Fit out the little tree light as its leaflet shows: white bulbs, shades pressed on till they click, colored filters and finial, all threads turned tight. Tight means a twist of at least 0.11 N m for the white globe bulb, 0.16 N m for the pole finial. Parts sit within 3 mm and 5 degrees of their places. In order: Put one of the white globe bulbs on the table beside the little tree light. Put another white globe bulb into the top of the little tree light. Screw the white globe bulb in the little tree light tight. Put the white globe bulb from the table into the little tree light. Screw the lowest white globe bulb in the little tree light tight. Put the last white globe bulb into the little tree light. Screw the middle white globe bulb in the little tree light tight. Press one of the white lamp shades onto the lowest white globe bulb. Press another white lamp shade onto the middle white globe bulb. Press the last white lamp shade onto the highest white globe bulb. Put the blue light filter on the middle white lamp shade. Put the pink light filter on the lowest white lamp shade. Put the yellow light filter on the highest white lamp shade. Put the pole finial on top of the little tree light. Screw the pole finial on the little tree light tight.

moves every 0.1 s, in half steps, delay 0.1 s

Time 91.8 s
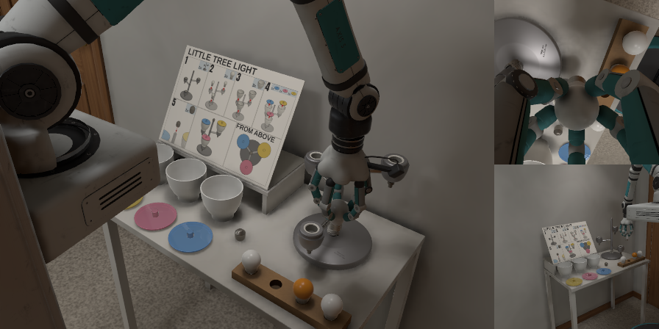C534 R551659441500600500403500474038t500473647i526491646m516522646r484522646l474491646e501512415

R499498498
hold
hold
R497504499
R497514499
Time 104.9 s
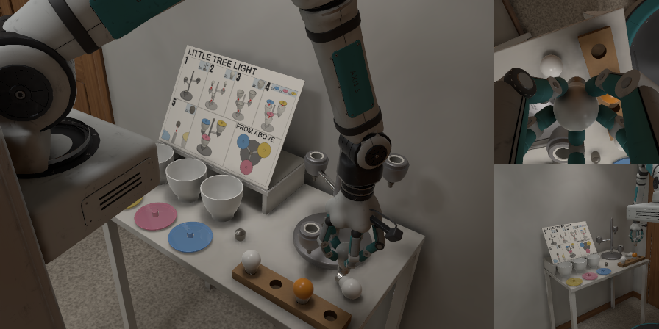C534 R553672422500600500406500533038t500472647i526491646m516521647r484522646l474491646e509519406

R533420559500472500500
R536424560500472500500
R537426562500474500500
R538426564501474502500
R538428568501474502500
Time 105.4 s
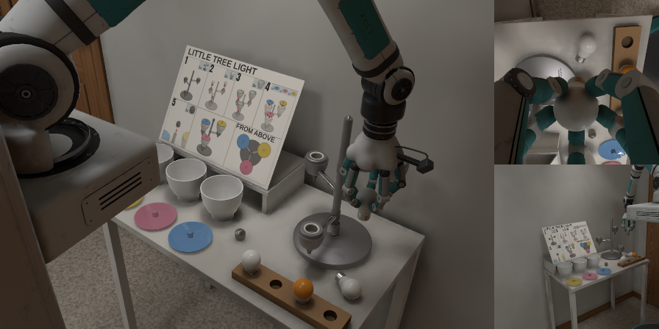C534 R565649441500600499400500505038t500472647i526491646m516521647r484522646l474491646e502511411

R540432567500474500500
R541434569502474499500
R543440572502474499500
R541446573500476500500
R538456568500478500500i489502495m492489495l511505495
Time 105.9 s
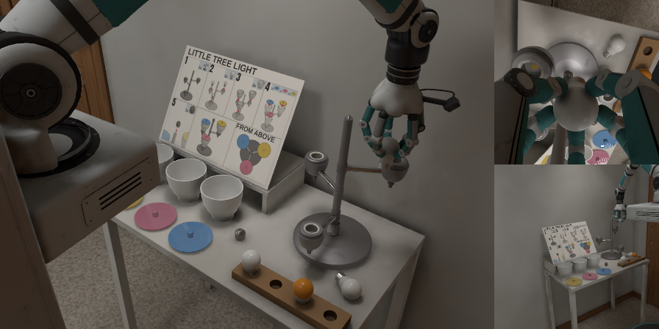C534 R577631460500600500402500480038t500472647i526491646m516521647r484522646l474491646e501513417

R532466558502482499500
R524478539502488499500
R514488524500492500500
R504494511
hold
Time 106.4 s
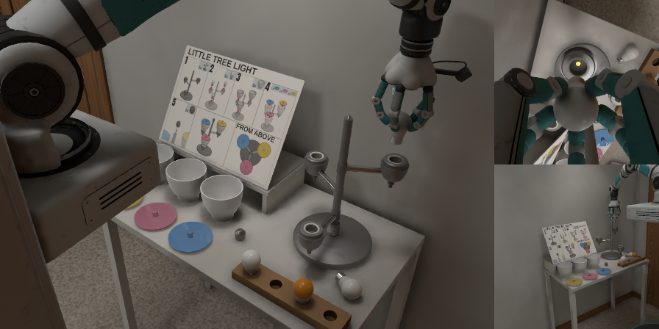C534 R584625472500600499405499468038t500472647i526491646m516521647r484522646l474492646e504523422

R499498498502500499500
hold
hold
R498504497
R500512496
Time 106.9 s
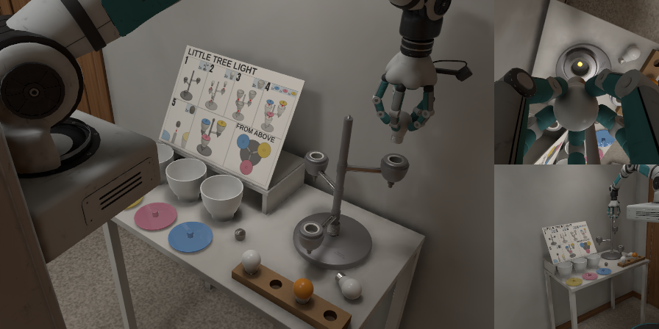C534 R584624473500600500406500467038t500472647i526491646m516521647r484522646l474492646e504523423

R502524492
R502532492500502500500
R502532492
R500530493
R500522496
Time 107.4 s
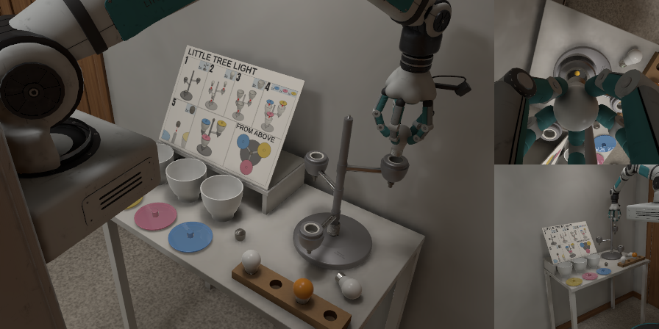C534 R585633471500600500405500468038t500472647i526491646m516521647r484522646l474492646e506527423

R499518498
R497514499
R496510498
R497506499
R497504499502504499500
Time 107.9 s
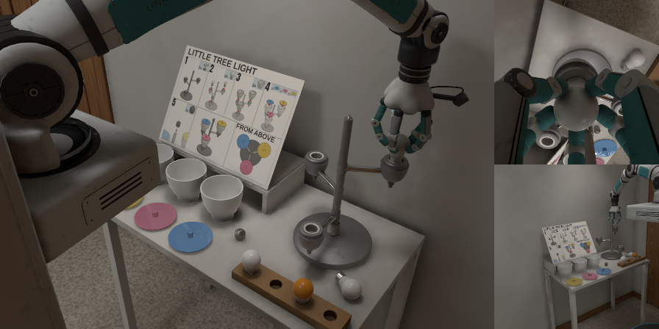C534 R585637471500600500405500468038t500472647i526491646m516521647r484522646l474492646e507530423

R497502499500520500500
R499502498500540500500
R499502498500568500500
R497502499500590500500
R497502499500598500500
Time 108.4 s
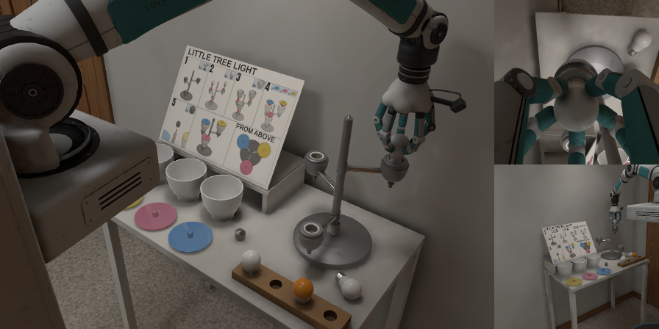C534 R585637471500600500400500508038t500473647i526491646m516521647r484523646l474492646e507530423

R499502498500600500500
R499502498500602500500m491489494r506489495
R499502498500602500500
R499502498502602499500
R499502498502602499500
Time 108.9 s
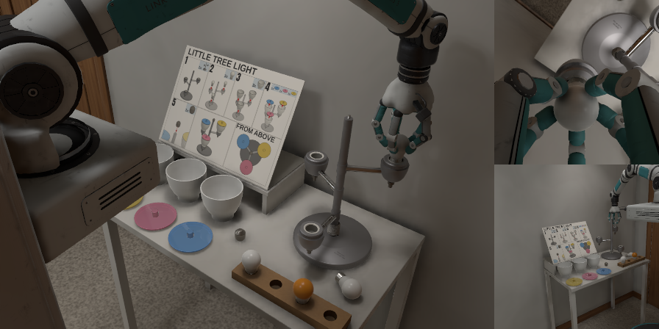C534 R585638471500600500449500586038t500472647i526491646m516521647r484522646l474492646e507530423

R499502498500602500500
R499502498500600500500
R499502498500600500500
R499502498500602500500
R499502498502602499500
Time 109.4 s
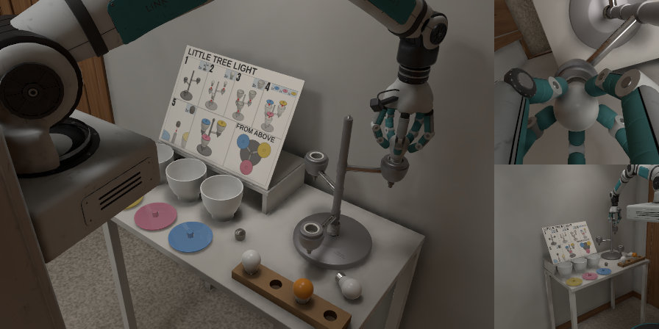C534 R585638471500600499532500595038t500472647i526491646m516521647r484522646l474492646e507530423

R498502497502602499500
R498502497500602500500
R499502498500600500500
R499502498500600500500
R496502498500602500500
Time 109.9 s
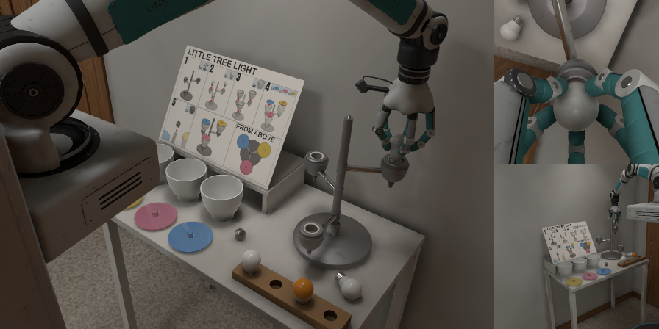C534 R585638471500600500598500519038t500472647i526491646m516521647r484522646l474492646e507530423

R496502498500602500500
R496502498500600500500
R496502498500600500500
R496502498500602500500
R497502499500602500500
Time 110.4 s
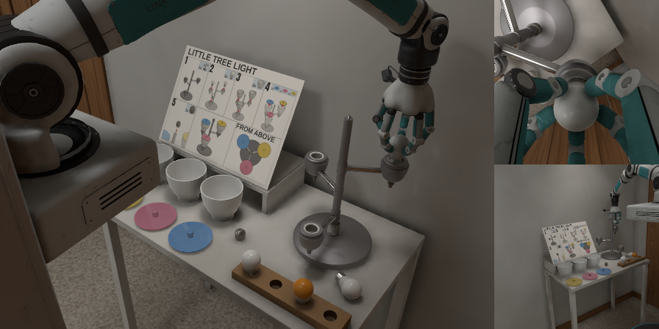C534 R585638471500600500572500430038t500472647i526491646m516521647r484522646l474492646e507530423

R497502499500602500500
R497502499500602500500
R497502499500602500500
R497500499500600500500
R497500499500600500500
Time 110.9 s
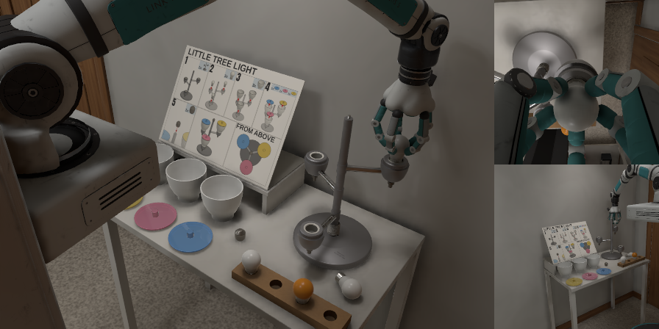C534 R585638471500600500483500401038t500473647i526491646m516521647r484522646l474492646e507530423

R497500499500600500500
R497500499500574500500
R497500499500534500500
hold
hold
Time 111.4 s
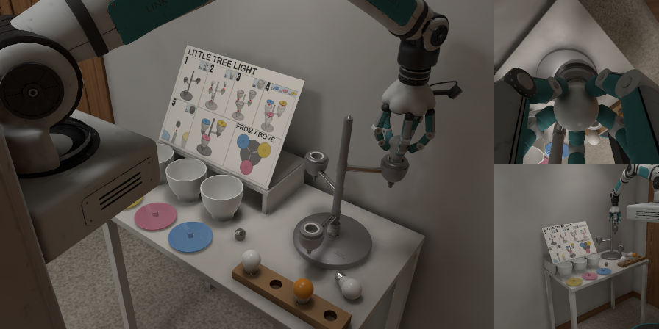C534 R585638471500600500428500430038t500473647i526491646m516521647r484522646l474492646e507530423

R497500499500496500500t500507497i493502497m494492496r504492497l508503497
Rt500502499i498501499m498498499r501498499l502501499
R497500499500494500500t500499500i500499500m501500500r500501500l499500500
R497500499500492500500i500499500
R497500499500488500500t500499500i501499500m501500500r500501500l499500500
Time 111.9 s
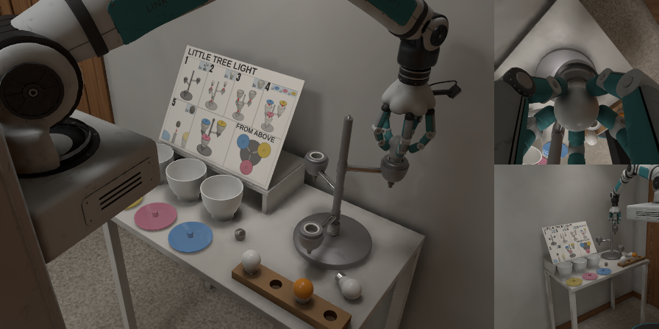C534 R585638471500600500430500428041t500471647i527491646m516523647r483524647l472491646e507530423

R497500499500478500500t500499500m500501500r499501500l499500500
R499498498500446500500t500496500i503499500m502503500r498503500l497499500
R499498498500414500500i504498500m502504500r497503500l496499500
R499498498500400500500i503499500r498502500l497499500
R497498499500398500500i501499500m502503499l499500500
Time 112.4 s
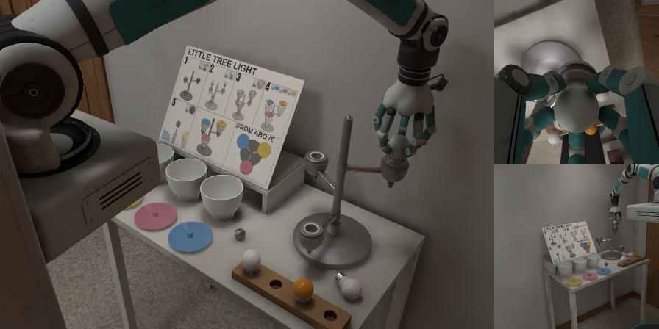C534 R585638471500600500474500403048t500467647i531490646m518526647r481526647l469490646e507530423

R496498498500398500500m501501499
R498498497500398500500
R499496498500398500500i500501500l500499500
R499496498500398500500i501500500
R497498499500398500500
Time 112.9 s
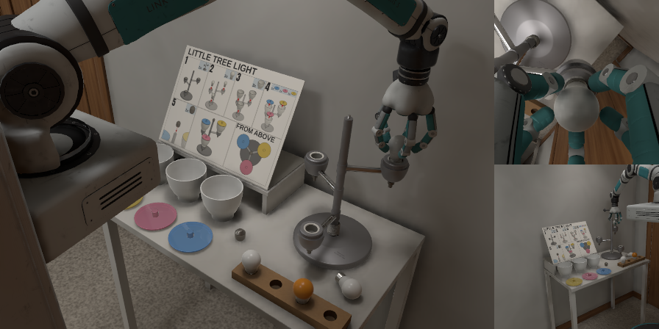C534 R585638471500600499566500425050t500467647i531490646m520527647r480527647l469490646e507530423

R497498499501398502500l499500500
R499498498501398502500
R499498498500398500500
R497498499500398500500
R497498499500398500500
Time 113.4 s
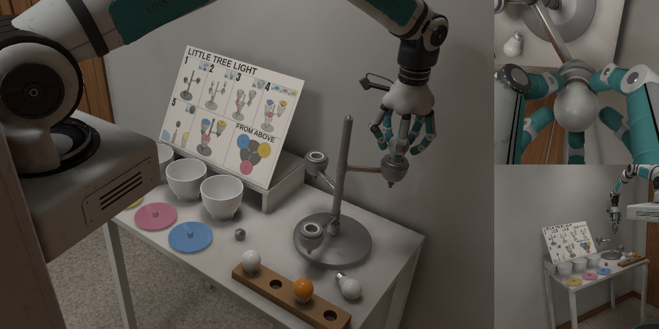C534 R585638471500600500599500513050t500467647i532489646m520527647r480527647l468490646e507530423

R498498497500398500500
R498498497500396500500
R499498498500396500500
R497498499500398500500
R497498499500408500500
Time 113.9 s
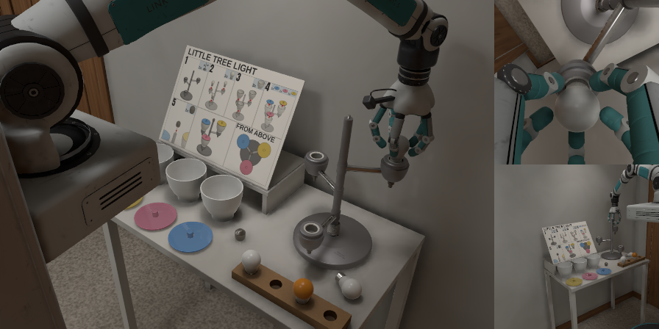C534 R585638471500600500543500590050t500467647i532489646m520527647r480527647l468490646e507530423

R497498499500446500500
hold
hold
Rt500501500r501499500
Rt500504500i497501500m498497500r503497500l503501500
R499496498502504499500t500505500i496502500m497496500r503496500l504501500
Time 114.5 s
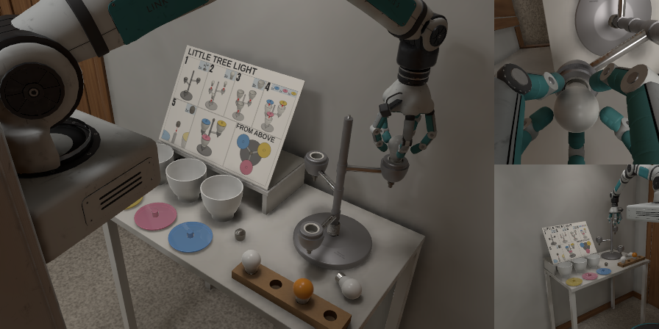C534 R585638471500600500511500599050t500467647i532489646m520527647r480527647l468490646e507530423

Rt500505500r503496500l504501500
R499498498500506500500t500505500i496501500m497496500r503495500l504501500
R497498499500512500500t500501500i496501500m497496500r502498500l504501500
R497498499500522500500i496501500m500499500r500499499l504501500
R497498499500554500500t500504499i498501499m498498499r503496498l502501499
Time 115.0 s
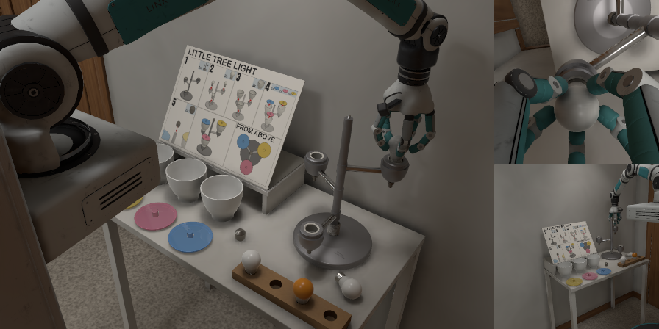C534 R585638471500600500517500599041t500472647i528491647m517523647r484523648l472491647e507530423

R499500498500586500500t500508497i494502497m496494497r505492496l506502497
R499500498500598500500t500511496i490504495m493490495r508488494l511504495
R497498499500602500500t500511495i488504495m492489494r508487494l512504495
R497498499500602500500i489504495r508488494
R497498499500602500500
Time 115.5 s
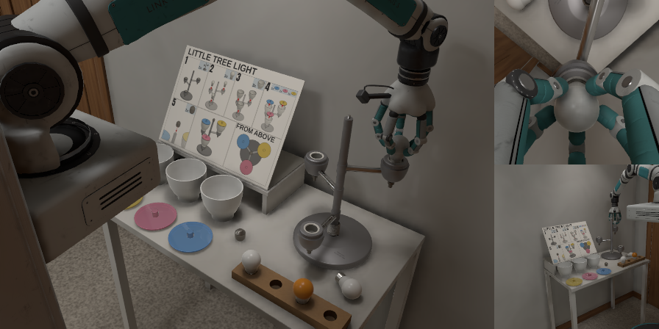C534 R585638471500600500574500567038t500473647i527491646m516522647r484522647l474491646e507530423

R499498498500602500500
R499498498502602499500
R497498499502604499500
R497498499500604500500
R499498498500602500500
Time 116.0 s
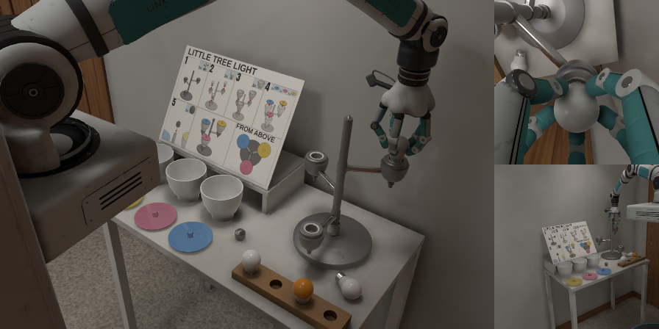C534 R585639471500600500594500466038t500473647i527491646m516522646r484522647l474492646e507530423

R499498498500602500500
R497496499500602500500
R497498499500602500500
R499498498500602500500
R499496498500602500500
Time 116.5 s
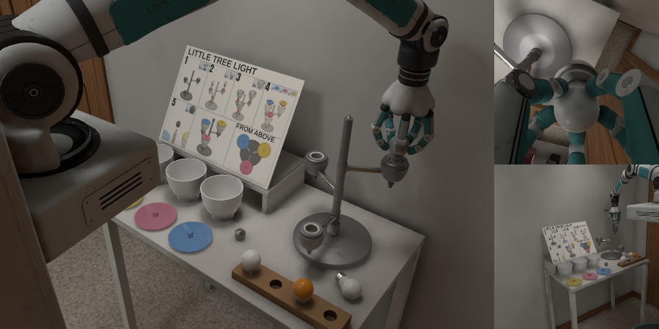C534 R585639471499600500523500403038t500473647i527491646m516522646r484522647l474492646e507531423

R497496499499602498500
R497498499499602498500
R499498498500592500500
R499496498500556500500
hold
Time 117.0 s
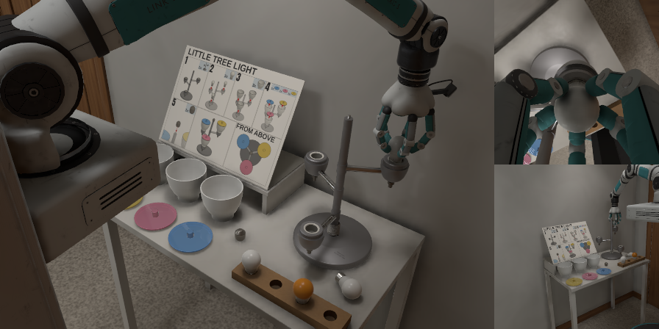C534 R585639471500600500434500424038t500473647i527491646m516522646r484522647l474492646e507531423

Ri490504495r507487494l511503495
hold
hold
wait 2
R496494498
hold
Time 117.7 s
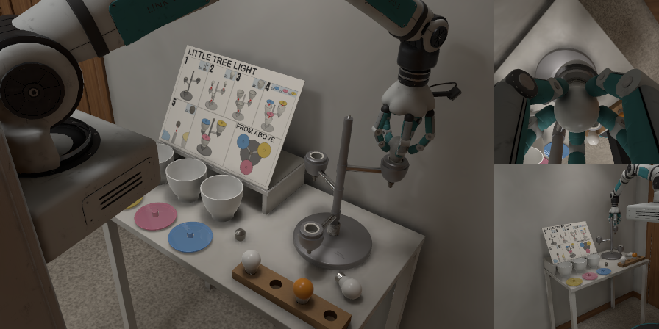C534 R585639471500600500429500430038t500473647i527491646m516522646r484522647l474491646e507531423

hold
R497494499502498499500t500507497i493503497m495493496r505491496l508503496
R497494499502496499500t500502499i498501499m498498499r501497499l502501499
R499494498500496500500t500499500i501500500m501500500r500501500l499500500
R499494498500494500500m501500500r500501500
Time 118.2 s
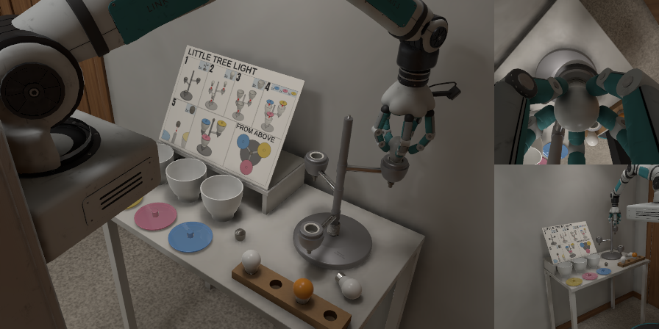C534 R585639471500600500430500429040t500472647i527491646m516523647r484522647l473491646e507530423

R497496499500490500500t500499500i501500500m501500500r500501500l499500500
R497498499500480500500i501499500m501500500
R497498499500446500500t500497500i503499500m502502500r498502500l497499500
R498498497500414500500t500495499i505498500m503504499r497504499l496499500
R498498497500400500500i504499500
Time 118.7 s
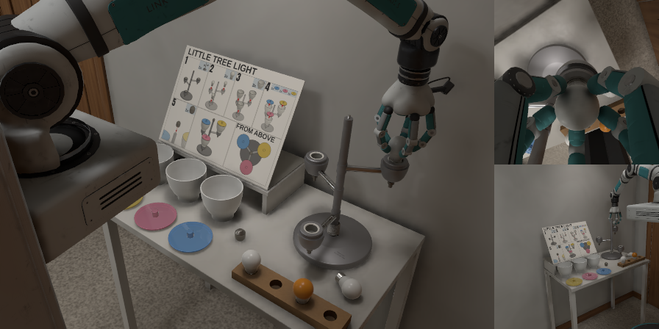C534 R585638471500600500456500410045t500470647i530491646m518525647r482524647l471490646e507530423

R497500499500398500500i502499501m501502500
R497498499500398500500r499501500
R499498498500398500500i499500500
R499498498500398500500
R496498498500398500500
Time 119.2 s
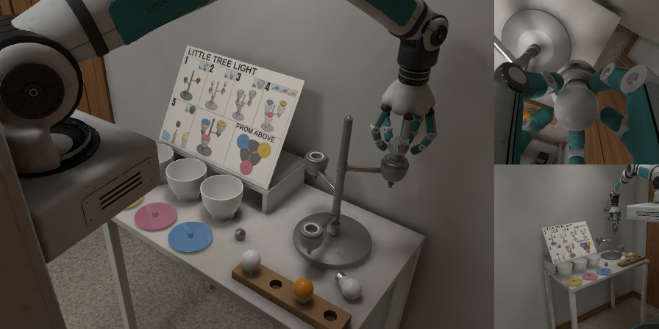C534 R585638471500600500550500413052t500466646i532489647m520527647r480527647l468490647e507530423

R496498498500398500500
R499498498500398500500
R499498498500398500500
R497498499500398500500
R497498499500398500500
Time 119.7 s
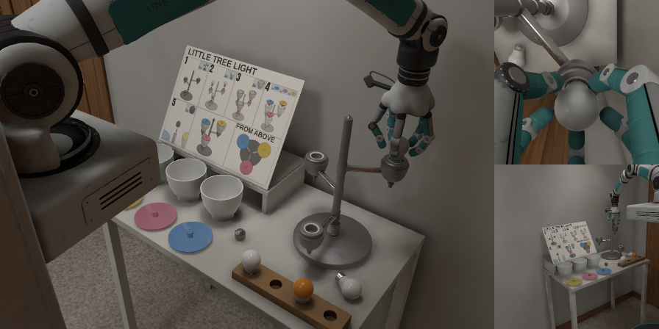C534 R585639471500600500600500494052t500466646i532490646m520527647r480527647l468490647e507530423

R499496498500398500500
R499496498500398500500
R497498499500398500500
R497498499500398500500
R499498498500398500500
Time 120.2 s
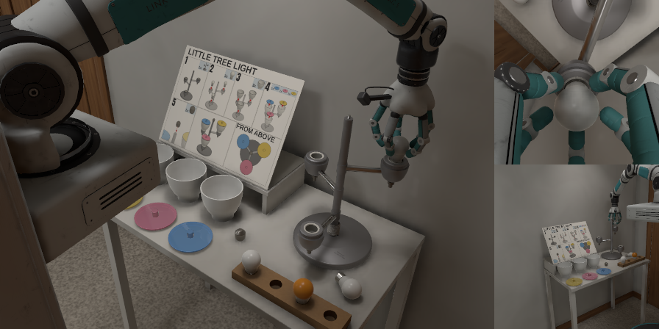C534 R585639471500600500560500580052t500466646i532490646m520527647r480527647l468490647e507530423

R499498498500408500500
R497498499500444500500
hold
hold
hold
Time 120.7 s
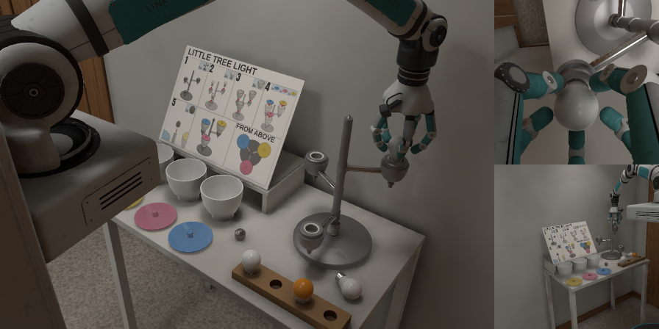C534 R585639471500600500510500599052t500466646i532490646m520527647r480527647l468490647e507530423

hold
R498498497
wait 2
Rm500499500
R497498499500502500500t500503500i497501500m498496500r502497500l503501500
R497498499500504500500t500504500i496501500m497496500r503496500l505502500
R499498498500504500500m497496500
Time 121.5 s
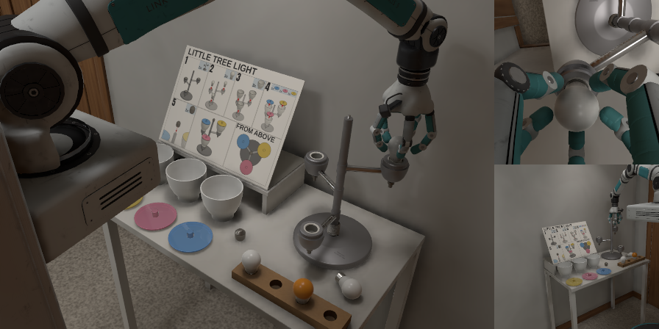C534 R585639471500600500511500599051t500467646i531490646m519527647r480527647l468490647e507530423

R499498498500506500500t500504500i496501500m497496500r503496500l505502500
R497498499500510500500t500504500i496502500m497496500r503496500l505502500
R497498499500520500500t500504500i496502500m500500499r503496500l501500500
R496500498500552500500t500501500i499501500m498498499r501498499l503501499
R496500498500584500500t500503499i495502498m495493497r504495497l508502497
